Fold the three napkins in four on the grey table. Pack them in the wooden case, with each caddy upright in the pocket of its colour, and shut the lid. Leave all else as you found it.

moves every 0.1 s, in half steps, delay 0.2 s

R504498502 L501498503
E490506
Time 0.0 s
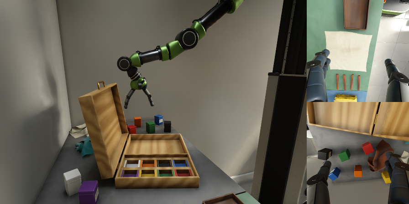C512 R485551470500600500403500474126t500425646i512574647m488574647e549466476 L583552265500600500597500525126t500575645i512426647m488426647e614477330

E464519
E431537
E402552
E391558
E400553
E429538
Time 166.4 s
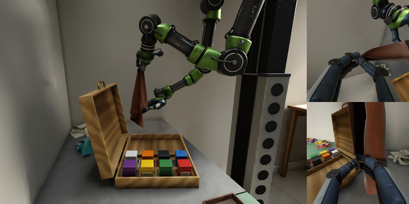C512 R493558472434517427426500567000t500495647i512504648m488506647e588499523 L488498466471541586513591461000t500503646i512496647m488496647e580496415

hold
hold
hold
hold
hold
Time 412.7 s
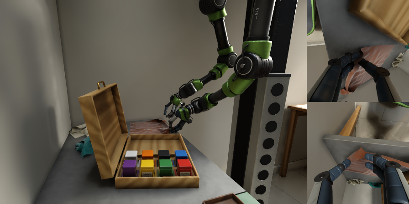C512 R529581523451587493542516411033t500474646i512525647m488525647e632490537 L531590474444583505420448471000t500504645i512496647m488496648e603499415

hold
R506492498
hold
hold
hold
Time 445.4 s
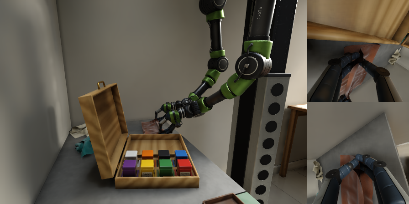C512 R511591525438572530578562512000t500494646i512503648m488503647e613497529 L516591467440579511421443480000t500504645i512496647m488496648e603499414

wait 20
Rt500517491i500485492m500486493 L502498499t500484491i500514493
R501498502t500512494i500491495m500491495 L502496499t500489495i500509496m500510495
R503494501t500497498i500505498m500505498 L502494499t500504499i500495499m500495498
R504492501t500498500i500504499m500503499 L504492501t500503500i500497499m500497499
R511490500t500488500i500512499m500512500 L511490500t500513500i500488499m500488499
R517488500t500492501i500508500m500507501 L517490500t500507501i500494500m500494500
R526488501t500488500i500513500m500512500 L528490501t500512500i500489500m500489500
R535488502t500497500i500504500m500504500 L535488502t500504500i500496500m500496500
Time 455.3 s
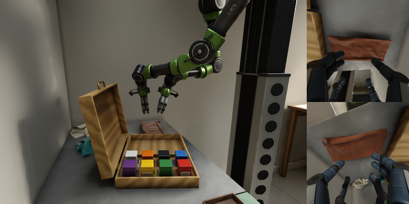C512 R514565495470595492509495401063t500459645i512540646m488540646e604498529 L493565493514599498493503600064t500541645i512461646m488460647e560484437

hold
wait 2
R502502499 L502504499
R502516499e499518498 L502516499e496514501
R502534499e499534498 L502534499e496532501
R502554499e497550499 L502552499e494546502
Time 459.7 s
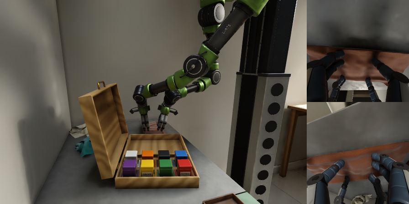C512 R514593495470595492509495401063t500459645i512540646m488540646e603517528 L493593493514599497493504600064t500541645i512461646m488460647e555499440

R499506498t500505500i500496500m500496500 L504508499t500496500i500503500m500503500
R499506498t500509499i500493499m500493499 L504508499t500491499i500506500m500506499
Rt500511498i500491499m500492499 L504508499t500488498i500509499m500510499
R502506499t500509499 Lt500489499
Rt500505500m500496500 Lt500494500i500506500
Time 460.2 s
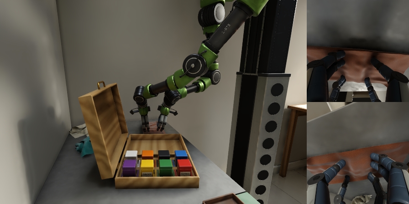C512 R514594495469595492509495401055t500464645i512535646m488535646e602517528 L493594494514599498493503600057t500537645i512464646m488464646e554499440

Ri500496501 L503504497
Rt500500501i500497501
Lm500501501
R502506499m500500501 Lt500500501
Rt500499501 Lm500500501
Rt500498501i500500501m500501501 Lt500502501i500499501m500498500
R503506501t500495501i500503501m500503500 L503504497t500505501i500496501m500496500
Rt500494501i500504501m500505500 Lt500506501i500494501m500494500
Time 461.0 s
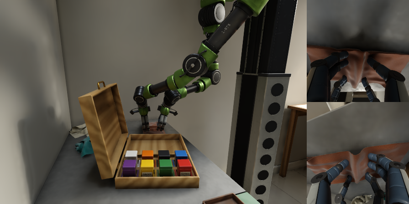C512 R514594494469595492509494401044t500470645i512532646m488531646e602517527 L493594494514599498493503600043t500530645i512470646m488470647e554498440

R503504501t500493501i500505501 Lt500507501
Rt500492501i500506501 Lt500507501i500494501
Rt500492500 Lt500508501i500495501
Rt500493500i500505500 Li500495500
Rt500496500i500502500m500499500 Lt500505500i500498500m500502500
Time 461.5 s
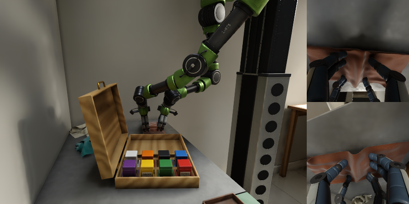C512 R514594494469595492509495401051t500467645i512534647m488535647e602517527 L493594493514599498493503600051t500533645i512466646m488465647e554498440

R503506501t500499500i500501500 Lt500501500m500501500
Rt500505500i500495500m500496500 L504504499t500496500i500504500m500503500
Rt500511499i500491499m500492499 Lt500491499i500507499m500505499
Rt500516497i500487498m500489498 Lt500487498i500511499m500508499
Rt500517497i500485498m500488498 Lt500484497i500513498m500511498
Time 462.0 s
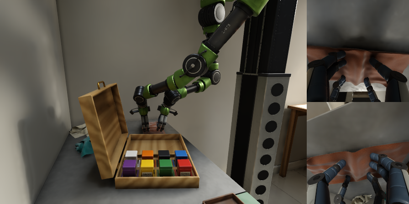C512 R514594494469595492509495401054t500463645i512536646m488533647e602517527 L493594494514599498493503600053t500535645i512464646m488466647e554498440

Ri500487498m500491498 Li500511499m500510499
Rt500505500i500492500m500495500 L504502499
Rt500500501 L504502499t500498501i500504501
R503504501t500498502i500499502 L504504499t500501501
Rt500498502m500500501 Lt500502502i500500501m500500501
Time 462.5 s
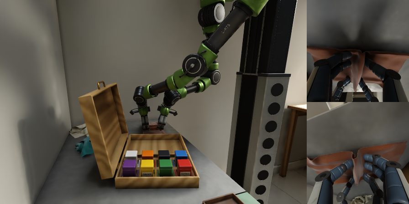C512 R514594494470595492509494401022t500482642i512520644m488520645e602517527 L493595493514599497493504600023t500519642i512478644m488478645e554498440

R503506501t500498501i500501501m500501501 Lm500499501
Rt500498501i500501501 Lt500502501i500499501
Rt500497501i500503502m500502501 Lt500504502i500498502m500498501
Rt500494501i500506502m500505501 Lt500508502i500495502m500496501
R503504503t500492501i500508502m500506501 Lt500510502i500494502m500494501
Rt500492501i500509502m500506500 Lt500510501i500493501
Rt500492501i500509502 Lt500509501i500493501m500497500
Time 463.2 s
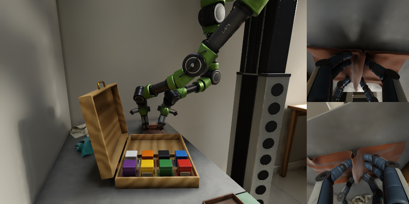C512 R514594494469595492509494401026t500478644i512520645m488522646e602517527 L493594493514599497493504600026t500520644i512478645m488477646e553498440

Rt500493501i500508502m500502500 L506504498t500509502i500493502
Ri500508502 Li500493502
Rt500497501i500504501 Lt500504501i500497501m500501500
Rt500504499i500498500m500496499 Lt500497499i500502499m500504499
Rt500510498i500493499m500492498 Lt500492498i500506499m500507499
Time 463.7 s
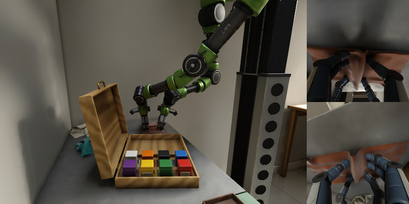C512 R514594494469595492509494401039t500471645i512526646m488528647e602517527 L493594494514599498493503600039t500528645i512473646m488472647e554498440

Rt500515496i500489498m500489497 Lt500489497i500509498m500508498
Rt500514496i500488497m500490497 L503504497t500488497i500509498m500508498
Rt500510497i500489498m500492498 Lt500489497i500510498m500509498
R503504501t500503500i500495500m500496500 Lt500495499i500506500m500505499
Rt500498502i500499502m500500502 L504502499t500499501i500502501m500502500
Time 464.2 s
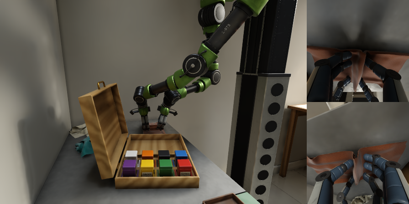C512 R514594494470595492509494401018t500484642i512519644m488518644e602517527 L494595493514599497493504600022t500519643i512479644m488480645e554499440

R502504499t500496503i500502502 L504502499t500502502i500499502m500499501
Ri500502502 L504504499t500503502i500498502
Rt500497502i500503502m500501501 Lt500503502m500498501
Rm500501501 L504506499t500503502i500497502
R503504501t500498501 Lm500498501
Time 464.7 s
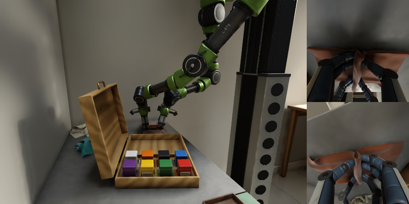C512 R514594494470595492509494401013t500485643i512514643m488516645e602517527 L493595493514599497493504600014t500515643i512484644m488484645e554498440

Rt500497501i500505502m500502500 L504506499t500504502i500496502m500498501
Rt500495501i500507503m500503500 L504504499t500506502i500495502m500497501
Rt500493502i500508503m500504501 Lt500508502i500494502m500496501
Ri500508503 Lt500508502i500494502
Rt500494501i500509503 Lt500508502i500493502
Rt500496501i500507503m500499500 Lt500506502i500496502m500501500
Ri500507503 L504504499i500496502
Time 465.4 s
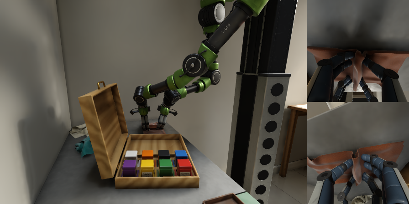C512 R514594494469595492509494401022t500480645i512517645m488521647e602517527 L493594493514599497493504600022t500519644i512481645m488479647e553498440

R504506501i500506503 Lt500501500i500499501
Rt500503500i500501501m500496499 Lt500496499i500502500m500504499
Rt500507498i500498500m500494498 Lt500493498i500504499m500506498
Rt500512496i500493499m500490497 Lt500488496i500508498m500509497
R504504501t500514495i500491498m500489497 Lt500487496i500510498m500510497
Rt500511496i500491498m500491497 Lt500490496i500509498m500508497
Ri500493499m500493498 Lt500493498m500506499
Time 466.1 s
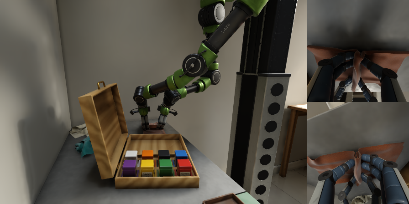C512 R514594494469595492509494401014t500485643i512516645m488515645e602517527 L493595493514599497493504600012t500514643i512484644m488485645e554498440

R503504501t500502500i500496500m500497500 L504502499t500497499i500503500
Rt500499502i500499501m500500501 Lt500499501i500501501m500502500
Rt500497502i500501501m500501501 L503504497t500501501i500500501m500501500
R503506501t500497502i500502502m500502501 Lt500502502i500498502m500499501
Rt500497502 Lt500503502
Ri500503502m500502501 Lt500502501
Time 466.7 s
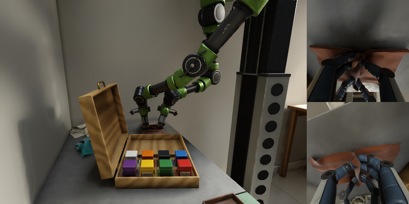C512 R514594494469595492509494401001t500491642i512509644m488509644e602517527 L494595493514599497493504600002t500509642i512490644m488490644e554498440

Rt500498501m500502501 Lm500501500
Rt500498502i500503503 Lt500499500i500499501m500502500
Rt500501500i500503502m500499500 Lt500495498i500503500m500505498
Rt500506498i500499501m500496499 Lt500491496i500506499m500508497
R503506501t500508497i500497500m500493498
Rt500508497i500496500m500493498 Lt500491497
Rt500510496i500494499m500492497 Lt500491496i500506498m500507497
Rt500510495i500493498m500492497 Lm500508497
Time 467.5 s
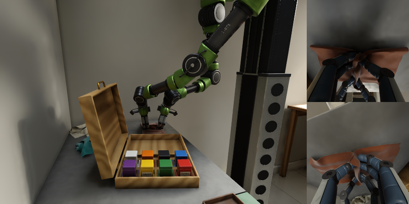C512 R514594494470595492509494401000t500492643i512509644m488508645e602517527 L493595493514599497493504600000t500508642i512491644m488491645e553498440

Rt500511495i500492498m500491497 L504504499t500490496i500507498
hold
Rm500491496
Lm500509497
Rt500511495
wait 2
R505498502 L504496499t500490495
R505490502 L503486497
R505476502 L503470497497500499500m500509496
R503464501503502501500t500509496i500494497m500493497 L501456497t500493497i500506498m500507497
R503454501504500501500t500504499i500497499m500497499 L501448497500498500500t500499500i500502500m500503499
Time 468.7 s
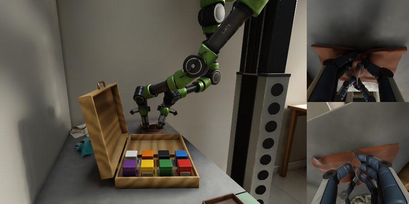C512 R514593495470595492509494401000t500493643i512508645m488506645e602517527 L494594493514599497494504600000t500506642i512492644m488491645e554499440

R501448502506498500500t500503499i500498499m500498499 L499444498504494499500t500500501i500500501m500502499
R499446504507494502500i500498500 L499446496506492498500
R498446505509494501500m500497499 L495446498508490499500i500501500m500503499
R494448506509492501500 L493448498510488499500t500498500i500502499
R493448509509492501500 L491448499510486499500
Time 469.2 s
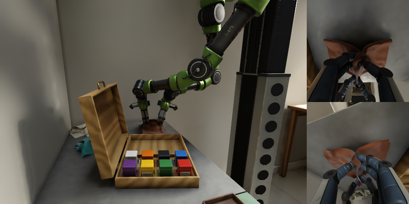C512 R514585495470595494510497401000t500493644i512508645m488507645e603517528 L493585493515599498491503600000t500506643i512492645m488491645e559503437

R490450512509486501500 L487448500508482499500
R486452515507482502500 L485452501508480499500i500502499m500504499
R481454517507480502500 L482454502506476500500t500498499
R478456521506480500500 L480456503506476500500i500503499
R472460523506480500500t500505498i500496498m500495498 L478460504506476500500
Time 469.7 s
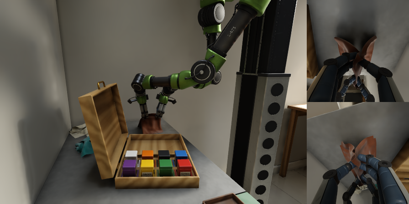C512 R511575498469595497519503402000t500493644i512508645m488507645e604517529 L491574493515599506480497598000t500506643i512492645m488491646e562505434

R471464525506478500500t500507497i500495498m500494498 L476464504506476500500
R469466526507478502500t500508496i500494497m500493497 L475466507504476501500t500497499
R467468527507478502500t500510496i500493497m500492497 L473468508505474502500
R465470527507476502500t500511495i500492497m500491496 L473470508505474502500
R465474527505474502500t500512494i500491496 L473472508507474502500
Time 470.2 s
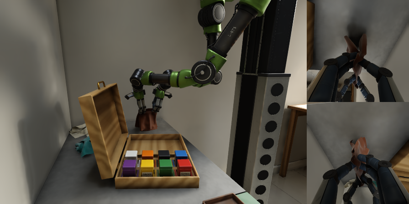C512 R506567502470595496533506406000t500493644i512508645m488507645e605517528 L486567495514598512464493593000t500506643i512492645m488491646e562505433

R465476527505472502500m500490496 L473476508507476502500
R463478528505472502500 L474478509506476504500
R462480531505470502500 L474480509506476504500
R460482531505470502500 L474480511506476504500
R459484529505470502500 L472484510505476502500
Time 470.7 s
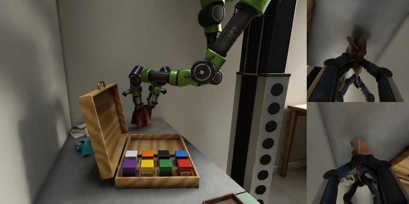C512 R498563508470595494549510413000t500493644i512507645m488506645e604517526 L480563497510598518449489585000t500506643i512492645m488491646e561505433

R459486529505472502500 L474486511505478502500
R464490525503476503500 L477490508503480503500
R473492520503482503500 L483492506503484503500
R483496512 L491496503
hold
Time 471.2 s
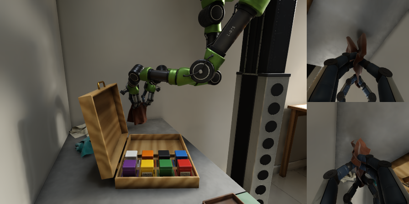C512 R490560514471595491564513424000t500493644i512507645m488506645e602517524 L475560499505597523437486576000t500506643i512492645m488491646e560504434

R499498503500498500500 L500498500t500496499i500503499m500505498
R502498499 Lt500495498i500504499m500506498
Lt500493497i500506498m500508497
Lt500492496i500507497m500509496
Lt500490495i500509496m500510495
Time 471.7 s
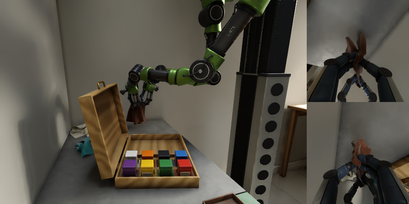C512 R489560515471595491567513427000t500493644i512507645m488506645e601517524 L474560500504597524435485574000t500506644i512492645m488491646e560504434

Lt500488494i500510496m500511495
hold
Li500509496
hold
hold
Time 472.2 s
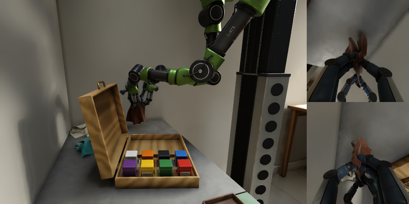C512 R489560515471595491567513427000t500493644i512507645m488506645e601517524 L474560500504597524435485574000t500506643i512493645m488492646e560504435

hold
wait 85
R505504496 L504504494
R508510493503500501500 L508510493501498502500
R512520487503500503500 L512520487503498503500
R515526482506502504500 L516528486504498505500
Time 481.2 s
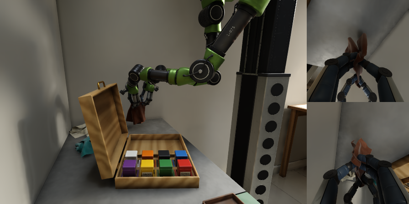C512 R489560515471595491567513427000t500493644i512507645m488506645e601517524 L474560500504597524435485574000t500506643i512493645m488492646e560504434

R517532477506502504500 L519532483505498507500t500491496i500507497m500509496
R521534476506502506500t500507497i500495498m500494497 L522534479505498507500t500496499i500504499m500506498
R521532476506502506500t500503499i500498500m500497499 L524534479506498506500t500497499i500502499m500504498
R523532475507502508500 L526532478507498508500i500503499m500505498
R523530475507502508500 L525530476507498508500
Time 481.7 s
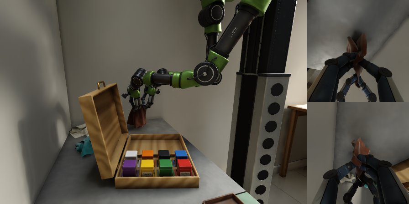C512 R491565512469595494566517427000t500493644i512507645m488506645e604517525 L476565497501597526435481573000t500506644i512493646m488492646e565507432

R525530474507502508500i500497499 L527530475507498508500
R527530474507502508500 L527530474507500508500
R527528474507504508500 L527528475508500510500
R527528475507504508500 L529528475509500507500
R527526475507504508500 L529528473509498507500
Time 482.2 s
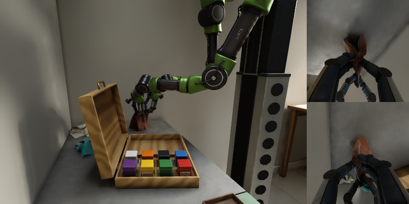C512 R495571507464593499564523427000t500493644i512508646m488506646e606517527 L480571493496595530435475572000t500506644i512493646m488492646e572511427

R529528475507502508500 L527528474507498508500
R529528475507502508500 L527528474507498508500
R529528473507502508500 L527528474508500510500
R527528475507504508500 L527528474508500510500
R527528474507504508500 L529530473508500510500
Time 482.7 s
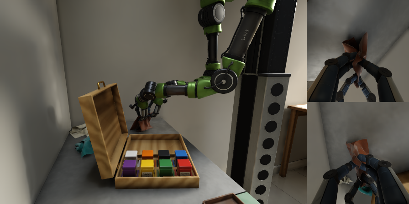C512 R500577502459591505560531427000t500493644i512508646m488506646e607517530 L486577488491593535436467570000t500506644i512493646m488492646e580514423

R527528474507504508500 L527528475508498510500
R527530474507502508500 L527530475510498509500
R527530475509502507500 L527528475510498509500
R527528475509502507500 L529528473510500509500
R529526473509504507500 L529526473508500510500
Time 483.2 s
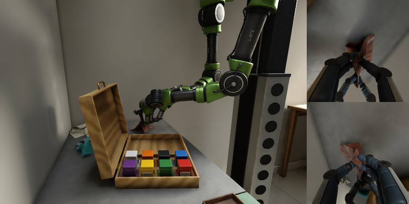C512 R505583497454588510557538427000t500493644i512508646m488506646e605517531 L490583483484590540438460567000t500506644i512493646m488492646e588516419

R528524471507504508500 L529524473508498510500
R529522473507504508500 L529524473507498508500
R525518476506502506500 L525520476506498506500
R520514480504502505500 L520514480506498506500
R514508486 L515508488
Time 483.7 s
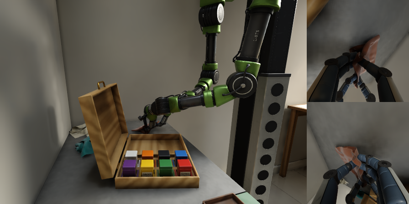C512 R509587493450585516553545428000t500493644i512508646m488506646e601517530 L495587479479587545440453565000t500506644i512493646m488492646e594517416

hold
hold
hold
hold
hold
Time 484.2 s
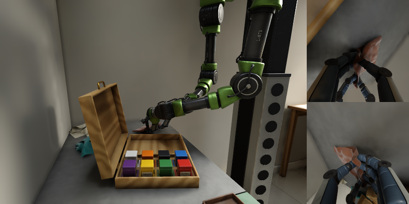C512 R512590490448583519551548429000t500493644i512508646m488506646e599517529 L498590476476585547441449562000t500506644i512493646m488492646e597517415

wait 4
R499490504500498500500 L499490503497500499500
R494478508499496498500 L496478506497498497500
R490462514496494495500 L491460512494498494500
R487448517494492494500 L488448515493496492500
R485438518493492492500 L486440515492496490500
R485434518493490492500 L488436513492494490500
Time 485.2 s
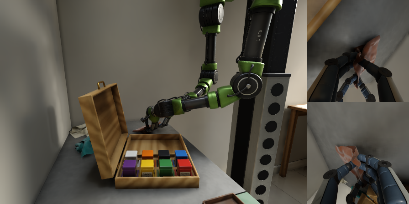C512 R511587491449584517553547429000t500493644i512508646m488506646e601517530 L497587476477586546440451563000t500506644i512493646m488492646e597517415

R484432514493490492500 L491432510492492490500
R486432514493488492500 L493430505492492490500
R486430509493486492500 L496430501494490489500
R488430508495486491500 L497430499496488489500
R490430508495484491500 L497430499496486489500
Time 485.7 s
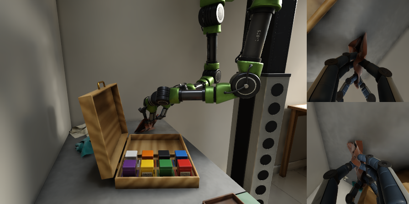C512 R508575494453588510560540431000t500493644i512508646m488506646e607516534 L495575479481590540435458563000t500506644i512493646m488492646e597517415

R489430506497484491500 L497430499496486489500
R489430504496482489500 L497430497496484489500
R487432498496480489500 L497432492499482490500
R486440484497480491500 L499440479499480492500
R487448469498480494500 L502448463500480494500
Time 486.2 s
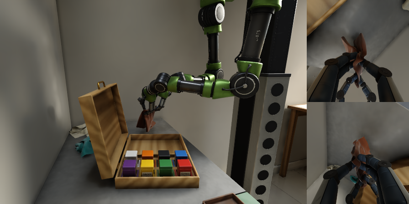C512 R506564495458591502568534435000t500493644i512508646m488506646e610516534 L494564479485592537427464559000t500506644i512493646m488492646e596517416

R490458455501482497500 L503458450501482496500
R494464447501482497500 L504466441501484497500
R496472442501484497500 L505472437501486497500
R496476440501486497500 L506478434501486497500
R495480438500486500500 L504480433500488500500
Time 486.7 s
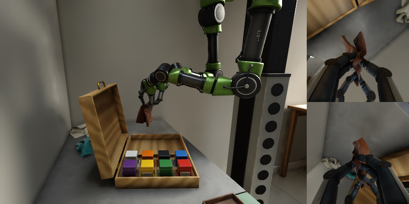C512 R503553489463593496579529445000t500493644i512508646m488506646e607516532 L494552472484593534418468548000t500506644i512493646m488492646e597517415

R494482436500486500500 L504484433500488500500
R494486436499486498500 L503486431500488500500
R492490437501486497500 L503488431501486497500
R488492436501486497500 L501494432501484497500
R485496435502484499500 L499496432501484497500
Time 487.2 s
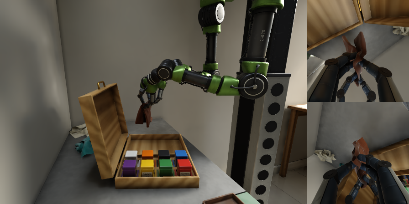C512 R502549479464593493583529453000t500493644i512508646m488506646e601517528 L494549460482592534415469541000t500506644i512493646m488492646e602518413

R483498434499482498500 L497500431500484500500
R483500434499482498500 L495500432500484500500
R482500436499482498500 L493500432500484500500
R482500436500484500500 L491500433499484498500
R477502436500484500500 L489502434499484498500
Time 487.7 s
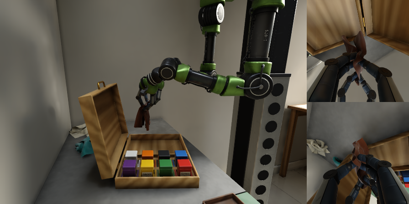C512 R499548465467594490589527463000t500493644i512508646m488506646e594518522 L493548445480592533410469531000t500506644i512493646m488492646e605518412

R475504437500484500500 L487504434499482498500
R471504438500482500500 L485506435500482500500
R470504441502482499500 L482506438500482500500
R465506444501480497500 L477508442500482500500
R459510451499480498500 L473510448499480498500
